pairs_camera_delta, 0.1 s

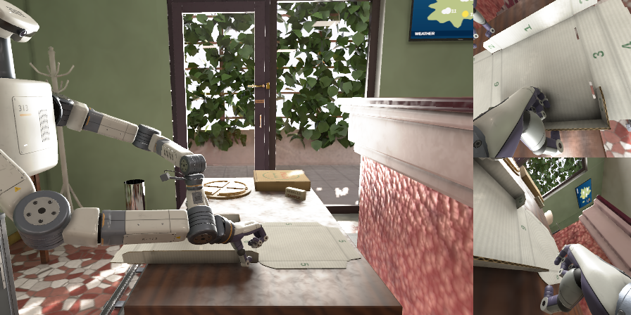R 56 266 886, 51 82 26, 48 -52 70, 28, tips 16 17 107, 16 77 108, 6 44 74, -9 40 66, -21 39 60. L -163 243 1163, -18 79 59, -38 -61 70, 27, tips 16 -18 106, 16 -76 108, 6 -44 74, -10 -40 66, -21 -39 60. Base. Camera 1282, -1 -98 -18

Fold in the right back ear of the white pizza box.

R: position x=+7 y=+9 z=+21 rotation rx=-0.1 ry=+0.0 rz=+0.0 grip=-1 thumb thumb_x=+0 thumb_y=+0 thumb_z=+0 index index_x=+0 index_y=+0 index_z=+0 middle middle_x=+0 middle_y=+0 middle_z=+0 little little_x=+0 little_y=+0 little_z=+0 | L: position x=-1 y=+11 z=+1 rotation rx=+2.4 ry=-0.3 rz=+1.6 grip=+6 thumb thumb_x=+0 thumb_y=+0 thumb_z=-2 index index_x=-2 index_y=-14 index_z=+2 middle middle_x=+0 middle_y=+0 middle_z=+0 ring ring_x=+0 ring_y=+0 ring_z=-1 little little_x=+0 little_y=+0 little_z=+0
